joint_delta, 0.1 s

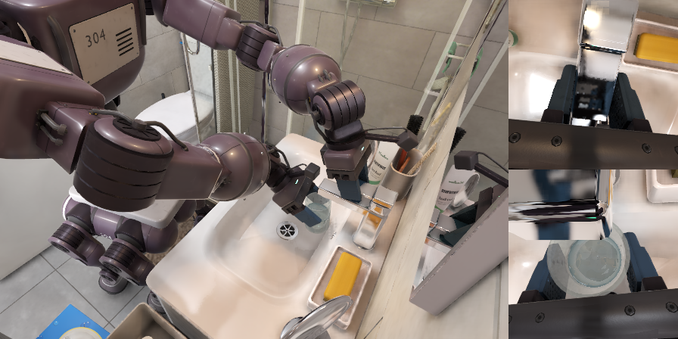R joints 87 37 -104 91 17 -67 -64, 718 -81 119, 83 -9 -55, -10 -99 0, 58. L joints 86 11 -53 52 -131 78 39, 778 -97 239, 39 -10 -92, -24 -97 0, 36. Torso joints 218. Camera 717 -529 650, -24 69 -69, 94 33 1

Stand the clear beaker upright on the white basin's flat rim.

R503506501509499496500498 L496500496503496491500494 T498
